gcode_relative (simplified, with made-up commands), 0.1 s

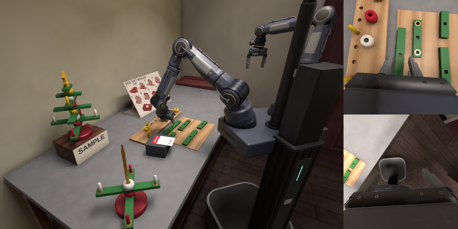R 407 -180 376, 0 0 -100, 0 -100 0, 110. L 358 445 74, 39 -42 -82, -74 -68 0, 40. Base. Camera -653 719 656, 86 -24 -45, -28 -96 -1

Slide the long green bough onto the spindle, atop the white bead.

T1 G91 G1 X-0.1 Y-0.3 Z0.0
T2 G91 G1 X-0.1 Y0.2 Z-9.3
